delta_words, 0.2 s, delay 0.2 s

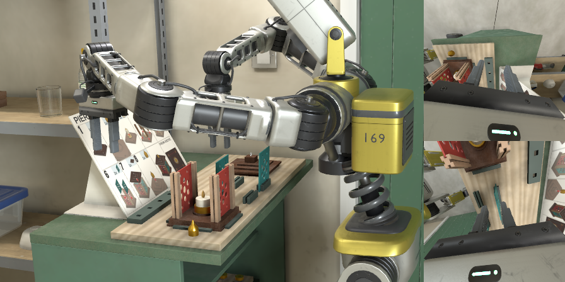R 4 414 1754, 0 100 0, -93 0 37, 28. L -261 365 1561, 0 100 0, -80 0 60, 45. Base. Camera 1440, -1 23 97, 100 4 0

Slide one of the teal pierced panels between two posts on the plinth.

R down 21 away 25 tipaway 0 L right 0 B500500500
